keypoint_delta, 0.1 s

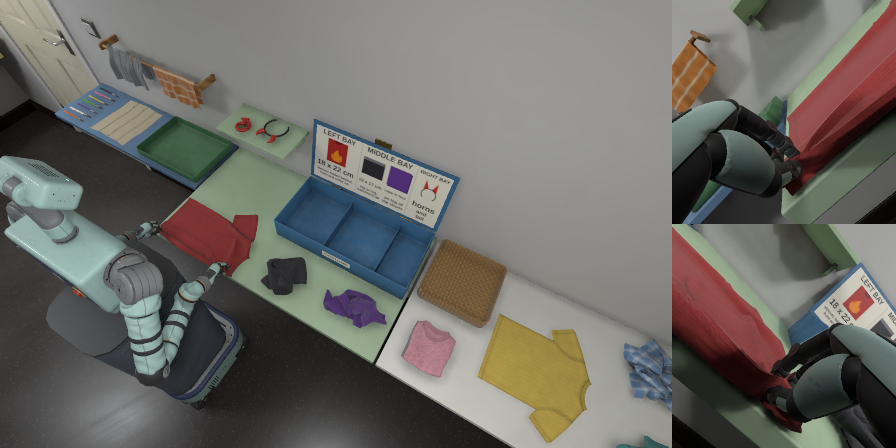R -457 1364 684, 26 86 43, 44 -50 74, 0, tips 12 36 103, 20 46 104, 2 47 105. L -776 1363 874, 25 86 44, -44 50 -74, 0, tips 13 -38 102, 18 -49 106, 2 -46 104. Base. Camera 1385, 0 83 56, 100 -1 0

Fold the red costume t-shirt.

R503500505t504526486i496483492m502491495 L503500505t503477487i499521490m501508496 B500500500
